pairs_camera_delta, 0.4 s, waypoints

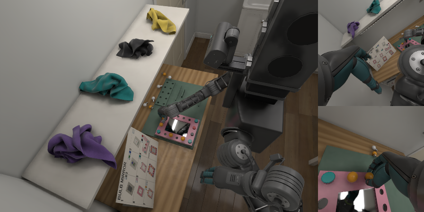R 34 86 1356, 13 55 82, -62 -60 50, 20, tips 15 27 124, 23 62 125, 6 62 124, -10 43 56. L 214 253 618, 11 54 84, 93 25 -28, 96, tips 15 12 123, 21 -106 124, 4 -106 125, -13 -107 122. Base. Camera 1250, -11 -54 -84

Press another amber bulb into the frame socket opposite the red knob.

R: position x=+0 y=-2 z=-2 rotation rx=+0.2 ry=+0.1 rz=-0.1 grip=-1 thumb thumb_x=+0 thumb_y=+0 thumb_z=+0 index index_x=+0 index_y=+2 index_z=+0 middle middle_x=+0 middle_y=+1 middle_z=+0 ring ring_x=+0 ring_y=+0 ring_z=+0 | L: position x=+0 y=+0 z=-1
